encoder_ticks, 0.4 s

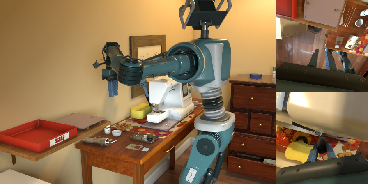R joints 91 35 -112 67 -79 90 2, 511 -297 952, -29 -14 -95, -46 89 1, 25. L joints 81 76 -67 123 96 -103 46, 357 328 1098, 0 0 -100, -1 -100 0, 23. Torso joints 470. Base. Camera -393 1389 1382, 49 -85 -21, -87 -50 -2
3089,2447,772,2810,1148,3068,2074,25,2968,2918,1282,3444,3135,879,2572,23,470,0,0,2048

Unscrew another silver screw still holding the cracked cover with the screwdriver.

3098,2439,747,2806,1163,3056,2655,0,2964,2920,1280,3446,3131,885,2571,23,473,0,0,2048
